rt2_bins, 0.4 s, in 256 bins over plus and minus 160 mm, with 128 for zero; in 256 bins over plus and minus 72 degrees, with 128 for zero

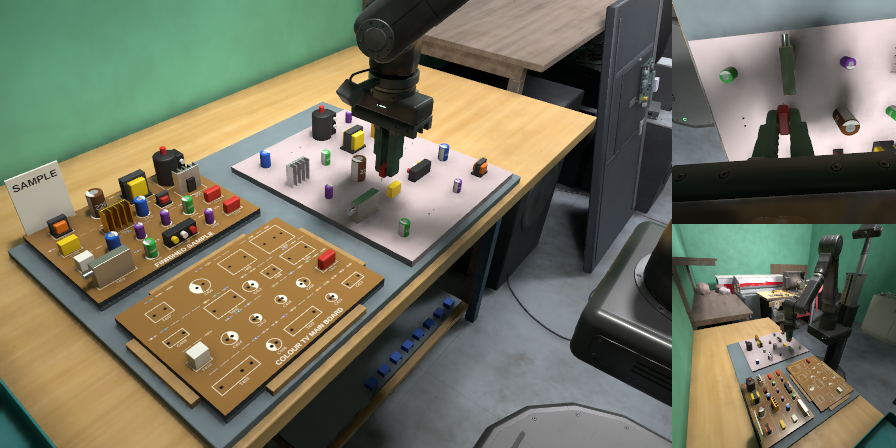R 503 75 864, 0 -1 -100, 100 -2 0, 11. Camera 112 680 1291, 50 -62 -60, -77 -64 1

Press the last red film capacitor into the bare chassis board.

0 93 213 126 128 128 129 255
